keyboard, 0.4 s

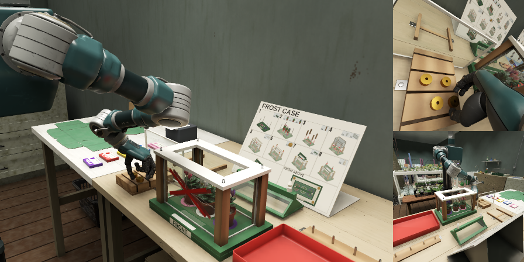R -187 510 1086, 1 100 0, 99 -1 12, 34, tips 15 22 124, 24 71 126, 6 71 125, -10 40 66, -22 39 59. Base. Camera 565, 0 30 95, 100 -1 0

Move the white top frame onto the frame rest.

> a1 r80 w1 q3
